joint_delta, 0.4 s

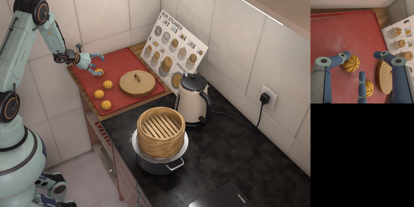R joints -44 44 110 55 -39 34, 492 349 61, 75 9 -66, 42 -83 37, 65, tips 0 -40 146, 35 20 147, -35 20 147. Torso joints 281. Base. Camera 38 -1018 1159, 36 61 -70, 86 -51 0

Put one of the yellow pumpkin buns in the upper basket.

R507534483474492525501t500500500i501500500m500500500 B500500500
